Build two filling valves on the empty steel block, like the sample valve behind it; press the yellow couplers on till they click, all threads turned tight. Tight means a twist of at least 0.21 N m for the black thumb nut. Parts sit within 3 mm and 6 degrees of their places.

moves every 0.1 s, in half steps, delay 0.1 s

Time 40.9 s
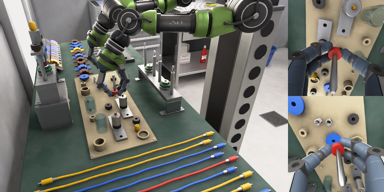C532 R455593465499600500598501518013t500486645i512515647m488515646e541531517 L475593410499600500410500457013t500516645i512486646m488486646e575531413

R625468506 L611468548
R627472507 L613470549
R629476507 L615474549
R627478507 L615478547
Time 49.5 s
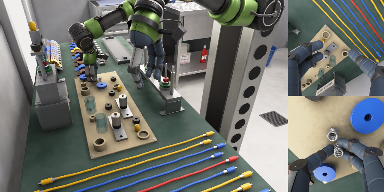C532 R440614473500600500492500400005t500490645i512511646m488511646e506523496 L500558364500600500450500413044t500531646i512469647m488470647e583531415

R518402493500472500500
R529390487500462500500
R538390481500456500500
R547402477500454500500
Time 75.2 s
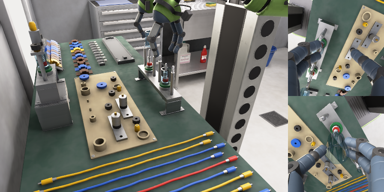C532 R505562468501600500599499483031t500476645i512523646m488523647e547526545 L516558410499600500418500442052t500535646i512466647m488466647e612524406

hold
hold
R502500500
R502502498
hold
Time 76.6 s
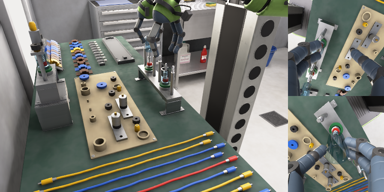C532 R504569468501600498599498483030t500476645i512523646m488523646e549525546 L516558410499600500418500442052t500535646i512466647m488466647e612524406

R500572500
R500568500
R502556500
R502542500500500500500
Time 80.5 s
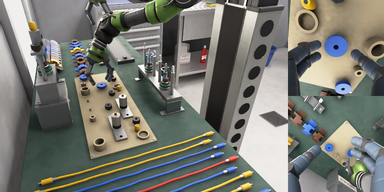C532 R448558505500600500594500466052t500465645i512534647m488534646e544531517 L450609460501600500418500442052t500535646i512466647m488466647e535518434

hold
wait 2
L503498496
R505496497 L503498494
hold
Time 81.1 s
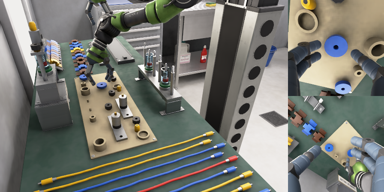C532 R448558505500600500594500466052t500465645i512534647m488534646e544531517 L450609460500600500418500442052t500535646i512466647m488466647e535518434

hold
hold
L502510498
L502520498
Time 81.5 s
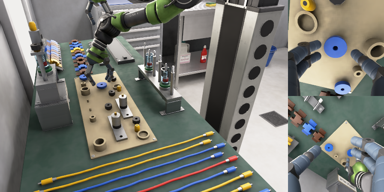C532 R448557505500600500594500466052t500465645i512534647m488534646e544531517 L450610459500600500418500442052t500535646i512466647m488466647e535518434

L503528496
L502526498t500496500i500505500m500504500
L504518499t500495500i500506500m500505500
L502508500t500495500m500505500
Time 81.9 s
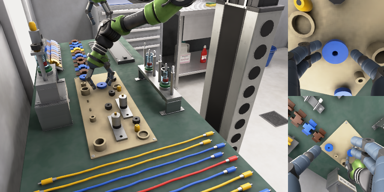C532 R448557505500600500594500466052t500465645i512534647m488534646e544531517 L450614459500600500418500442049t500534646i512468647m488467647e533516435

Lt500495500i500506500m500505500
Lt500495500i500506500m500505500
Lt500499500i500503500m500505500
Lt500498499i500503499m500501499
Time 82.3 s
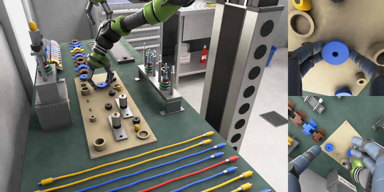C532 R448557505500600500594500466052t500465645i512534647m488534646e544531517 L450615459500600500418500442041t500530646i512472647m488473647e532515436

Lt500494498i500505498m500503499
R501500496 L503498496t500490498i500507498m500505499
R492504488500498500500 L505484497t500490498i500508498m500507499
R480514476500496500500 L509464496
R467536461500490502500 L525440489m500507498
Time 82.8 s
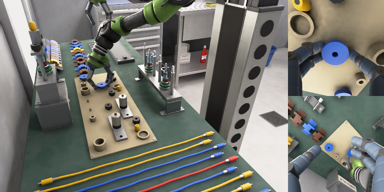C532 R448558505500600500594500466052t500465645i512534647m488534646e544531517 L451614459500600500418500442039t500528645i512472647m488473647e532516435

R457562449500486502500 L545422480
R452582444500482502500 L565412470
R450594441500480500500 L578410464
R450600443500476500500 L587412462
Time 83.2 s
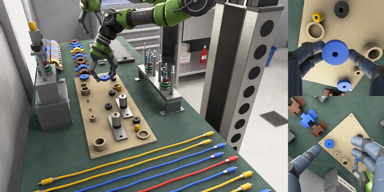C532 R439570495500600500597500475052t500465645i512534647m488534646e536531515 L458600456500600500418500442038t500528645i512472647m488473646e551526426

R454606446500474502500 L594418459
R457610451500476502500 L596422458
R460612453500476502500 L598426456
R467608461500480502500 L600428457
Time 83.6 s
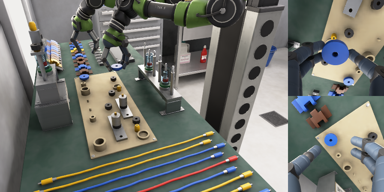C532 R431589486501600501599499490052t500465645i512534647m488534646e528530512 L475585449500600500418500442038t500528645i512472647m488473646e568530417

R475600471498484502500 L603432455
R485580481498488502500 L605436453
R494558491 L607442454
R498532498500496502500 L609448452
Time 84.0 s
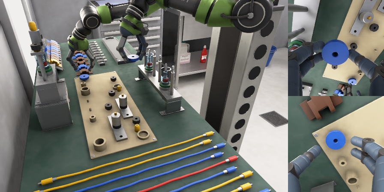C532 R426606481501600500600499500052t500465645i512534647m488534646e522529509 L493573441500600500418500442038t500528645i512472647m488473646e585530408

L609456452
R502502500 L605472453
L594490457
L567512470
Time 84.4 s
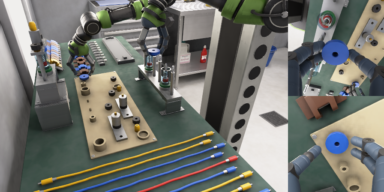C532 R426609481500600500600500501052t500465645i512534647m488534646e521529509 L510567433500600500418500442038t500528645i512472647m488473646e597528401

L540524483
L517522495
L506512499
hold
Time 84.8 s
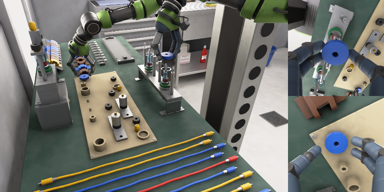C532 R426609480500600500600500501052t500465645i512534647m488534646e521529509 L519570429500600500418500442038t500528645i512472647m488473646e606525395

hold
hold
hold
hold
L502500502
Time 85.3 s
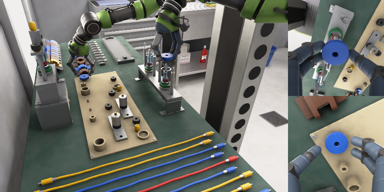C532 R426609481500600500600500501052t500465645i512534647m488534646e521529509 L519570429500600500418500442038t500528645i512472647m488473646e606525395

hold
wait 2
L502504500502500500500
L502510500
L502518500
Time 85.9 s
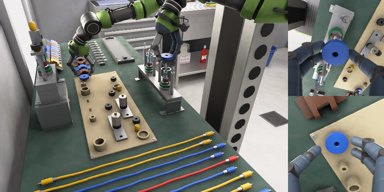C532 R426609481500600500600500501052t500465645i512534647m488534646e521529509 L519570430500600500418500442038t500528645i512472647m488473646e606525395

R502500500 L502522500
R502510500 L502526500
R502520500 L502528500
R502526500 L502528500
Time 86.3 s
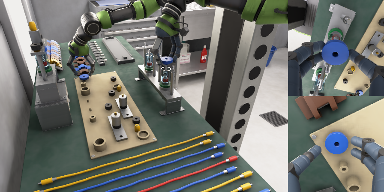C532 R426610481500600500600500501052t500465645i512534647m488534646e521529509 L519574429500600501418501442038t500528645i512472647m488473646e607524395

R502526500t500504500i500496500m500496500 L502528500
R502518500t500505500i500495500m500495500 L502526500
R502510500i500495500 L502522500
Rt500504500i500495500m500495500 L502514502
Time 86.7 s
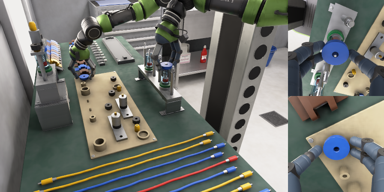C532 R426615481500600500600500501045t500468645i512531647m488531647e520529509 L519580429500600501418501442038t500528645i512472647m488473646e607524395

Rt500505500i500495500m500495500
Ri500495500m500495500
Rt500499500i500500499m500499500
Rt500503499i500497499m500498499
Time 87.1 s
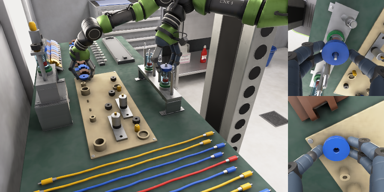C532 R426615481500600500600500501040t500470646i512528647m488527647e519529509 L519581430500600501418501442038t500528645i512473647m488473646e607524394

Rt500507499i500495499m500496499
Rt500510498i500493499m500494499
R502498502m500494499
Ri500492498m500493498
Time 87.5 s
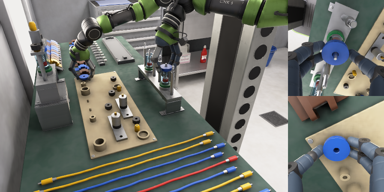C532 R426615481500600500600500501038t500472645i512528647m488527647e519529509 L519581430500600501418501442038t500528645i512473647m488473646e607524395

hold
hold
R504482501 Lt500494499i500506499m500505499
R510462500 L502498498t500498500i500502500m500502500
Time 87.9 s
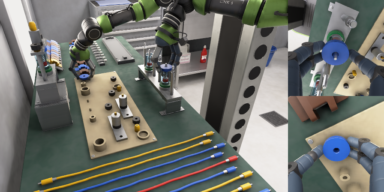C532 R426614481500600500600500501038t500472645i512527647m488526646e520529509 L519581430500600501418501442039t500528645i512473647m488473646e607524395

R529440496 L502496500t500501500i500499500m500499500
R553426492 L504494501t500502500i500498500m500498500
R574418486 L504488501t500503500i500497500m500497500
R591416485 L502480498t500504500i500496500m500496500
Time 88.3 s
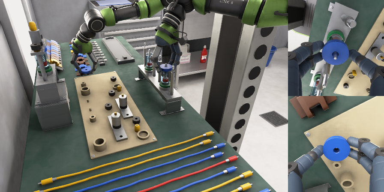C532 R432604480500600500600500501038t500472645i512527647m488526646e526530511 L519580430500600501418501442042t500531646i512471647m488471647e607524394

R601420483 L501462496t500504500i500495500m500495500
R605424484 L494444491
R607430482 L481428474t500502500
R609434483 L465422452t500496500i500505500m500505500
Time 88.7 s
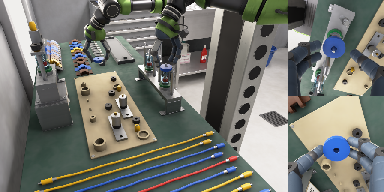C532 R452588477499600500600501501038t500472645i512527647m488526646e545530519 L517571428500600501418501442051t500535645i512466647m488466647e607525396

R612438481 L450422431t500495500m500505500
R614440482 L443430417t500495500m500505500
R616444480 L441446415t500498500i500501500m500501500
R618448480 L444462422498500502500t500496499i500503499m500503499
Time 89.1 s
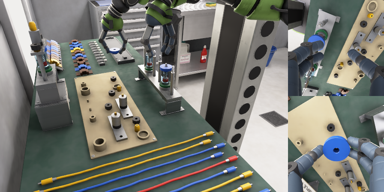C532 R472577473499600500600501501038t500472645i512527647m488526646e554528530 L508559414500600502418501442042t500530646i512471647m488471647e603527407

R618452478 L457484441t500497500i500503500m500503500
R618456478 L471500460t500497500i500503500m500502500
R616466480 L486508479t500499500m500501500
R607478482 L496504491t500497500i500503500m500502500
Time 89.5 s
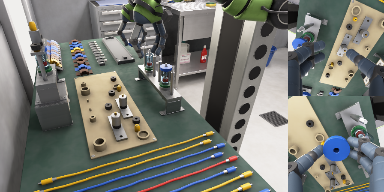C532 R490570470499600500600501501038t500472645i512527647m488526646e556526540 L502557406500600501418501442036t500527645i512474647m488473646e598528411

R582498486 Lt500501500i500501500m500501500
R555512490 L502500500t500501500
R528516493 Li500499500
R513510496
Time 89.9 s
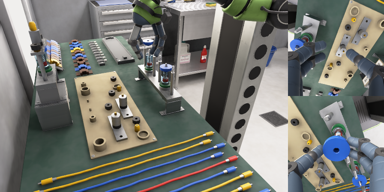C532 R504569468499600500600501501038t500472645i512527647m488526646e550524549 L502558405500600501418500442035t500527645i512475647m488474646e598528412

hold
hold
hold
R502504500498500500500
R502512500
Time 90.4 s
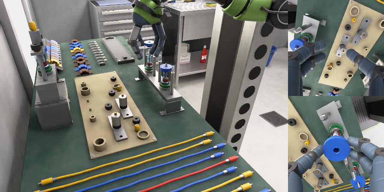C532 R505570468500600500600500501038t500472645i512527647m488526646e549524549 L502558405500600501418500442036t500527645i512474647m488474646e598528412

R502522500
R502528500
R500534500
R500538500
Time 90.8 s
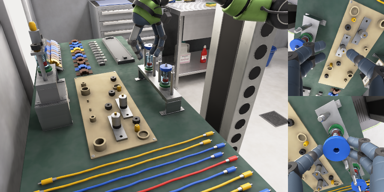C532 R505575468500600500600500501038t500472645i512527647m488526646e549524550 L502558405500600501418500442036t500527645i512474647m488474646e598528412

R500536500
R502532500
R502520500
hold
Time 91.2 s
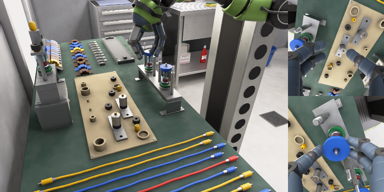C532 R505581468500600500600500501038t500472645i512527646m488526646e549524550 L502558405500600501418500442036t500527645i512474647m488474646e598528412

hold
R502500500t500507498i500494499m500495499 L493488493
Rt500502500i500498500m500498500 L481478482
R502498500t500499500i500501500m500501500 L462474464
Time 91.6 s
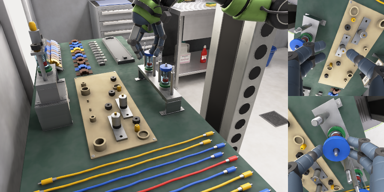C532 R505581468500600499600500501038t500472645i512527646m488526646e549524550 L501557404500600501418500442036t500527645i512474647m488474646e598529412

R500496500t500498500i500502500m500502500 L445478448
R500490500t500497500i500504500m500504500 L427486435
R500480500t500496500i500504500m500504500 L421494427498500500500
R500462498t500495500i500505500m500505500 L422506428
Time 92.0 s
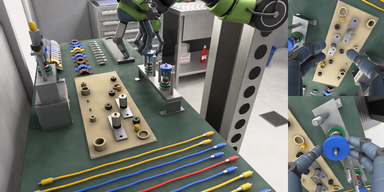C532 R505579468500600500600500501045t500468645i512531647m488530646e549524550 L489553393500600501418501442036t500527645i512474647m488474646e582531413

R497446493500502500500m500504500 L431514436
R487436473500504500500 L450520453
R474438446500506500500t500505500i500495500m500496500 L469522470
R459464419500506500500t500505500i500495500 L487516485
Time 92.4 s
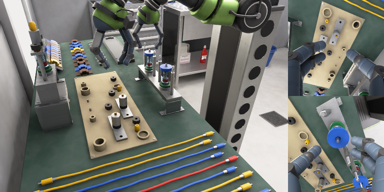C532 R503571465500600499600500499052t500465645i512534647m488533646e549524548 L479556384501600500418501442036t500527645i512474647m488474646e572531411

R448498400502508500500t500505500i500495500
R442528393502510500500t500505500i500495500m500495500
R442544393500510500500t500503499i500497499m500498499
R445556397500510500500t500503500i500498500m500497500
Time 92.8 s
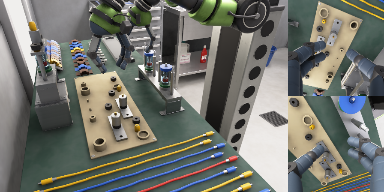C532 R494571447500600500600500494039t500471645i512527647m488528646e543530528 L477558383500600500418500442036t500527645i512474647m488474646e571531411

R448564402500512502500t500503500i500497500m500498500 L504500503
R449572406500512502500t500501501i500499501m500499501
R452576413498510502500t500503500i500497500m500498500
R459576427498508502500t500499500i500501500m500500501
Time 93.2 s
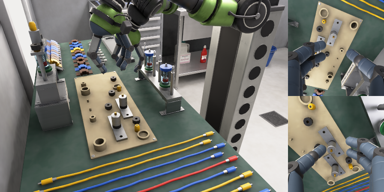C532 R483585427500600501599500486034t500474646i512525647m488526647e533530504 L478558383500600500418500442036t500527645i512474647m488474646e572531411

R469570441m500501500
R481558462500504500500m500501500
R490544480
R497526493
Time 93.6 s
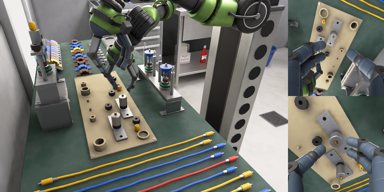C532 R478595419500600501599500483036t500473645i512526647m488526647e530528495 L478558383500600500418500442036t500527645i512474647m488474646e572531411

R500512500498500502500
hold
R502500502
hold
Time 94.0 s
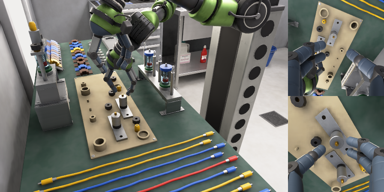C532 R478598419500600500599500483036t500473645i512526647m488526647e529528494 L478558383500600500418500442036t500527645i512474647m488474646e572531411

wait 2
R502518502
R502536502
R502550502
R502548500t500504500i500496500m500496500
